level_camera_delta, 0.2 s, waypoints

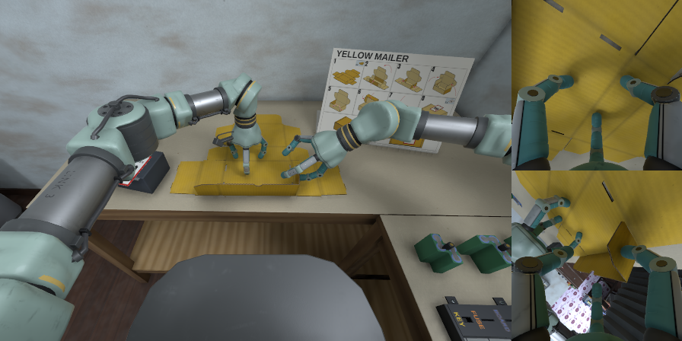R 99 427 395, -70 71 9, 24 35 -90, 79, tips 0 -47 147, 42 24 147, -40 24 146. L -27 499 494, 1 100 0, -86 1 51, 79, tips 0 47 147, 41 -23 146, -41 -24 147. Base. Head 0 48. Camera 516, 0 74 67, 100 0 0

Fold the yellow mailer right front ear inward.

R474497487500470500499t500499500i498497500m500500500 L499518499501500501506t500501501i502495502m498498501 B500500500 E499500
